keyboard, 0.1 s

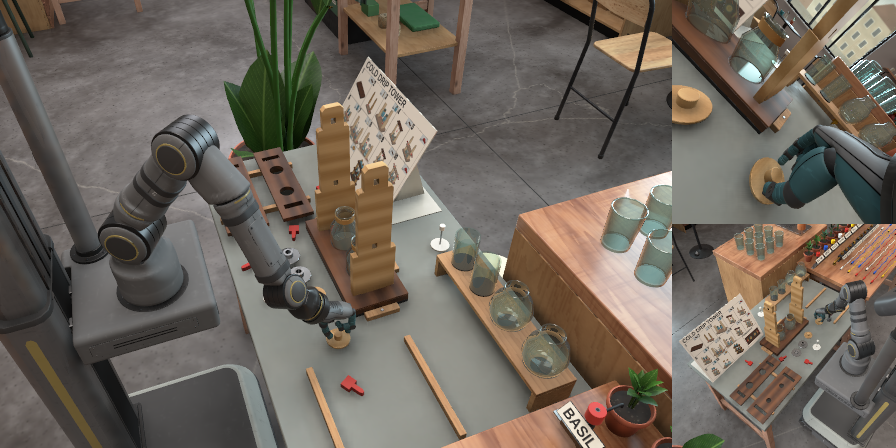R -18 979 740, 0 100 0, 94 0 34, 16, tips 13 19 104, 13 59 106, 6 36 61. Base. Camera 1011, -2 67 74, 100 3 0

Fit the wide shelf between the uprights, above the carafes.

> a3 r12 w7 q2 z13 thumb 0 -6 0 index 0 5 0
